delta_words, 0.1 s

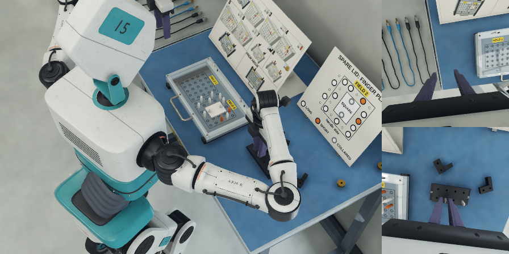R 174 1354 857, 0 100 0, 46 0 -89, 18. L -151 1274 1347, 0 100 0, 46 0 -89, 56. Base. Camera 1402, -3 82 58, 100 4 0

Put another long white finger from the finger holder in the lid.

R down 4 tipaway 0 L right 0 B500500500
